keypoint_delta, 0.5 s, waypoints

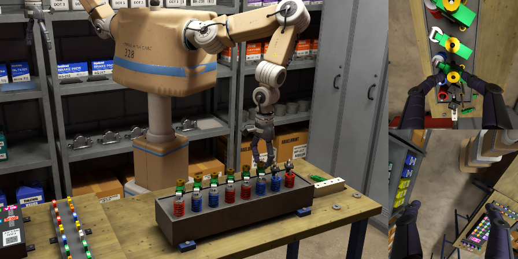R -616 248 1605, 0 100 0, 78 0 -63, 126, tips 0 -74 146, 0 74 147. L 230 585 1232, 0 100 0, -44 0 90, 30, tips 0 24 146, 0 -23 146. Base. Camera 1582, 0 35 93, 100 0 0

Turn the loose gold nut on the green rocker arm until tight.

R500500500 L499501500512500479489499521t500491500i500508500
